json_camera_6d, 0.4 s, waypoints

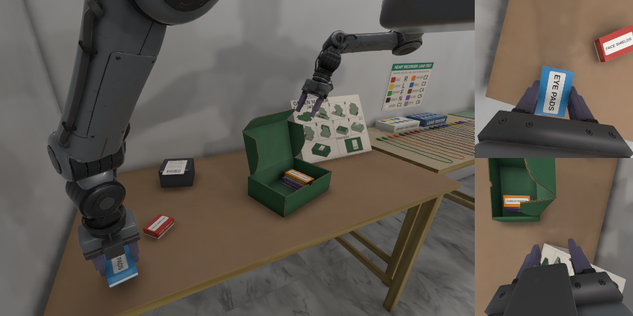R 281 -192 941, -37 90 24, -72 -44 53, 56. L -258 225 498, -11 81 57, 83 -24 50, 53. Base. Camera 461, -1 -91 -41
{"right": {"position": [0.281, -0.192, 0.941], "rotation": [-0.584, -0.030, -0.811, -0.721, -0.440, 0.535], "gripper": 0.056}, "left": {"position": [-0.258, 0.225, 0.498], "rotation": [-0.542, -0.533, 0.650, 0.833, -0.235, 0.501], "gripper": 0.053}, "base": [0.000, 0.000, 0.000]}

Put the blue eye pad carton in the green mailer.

{"right": {"position": [0.281, -0.192, 0.941], "rotation": [-0.584, -0.029, -0.811, -0.721, -0.440, 0.535], "gripper": 0.056}, "left": {"position": [-0.197, 0.149, 0.507], "rotation": [-0.540, -0.544, 0.643, 0.833, -0.235, 0.501], "gripper": 0.048}, "base": [0.000, 0.000, 0.000]}
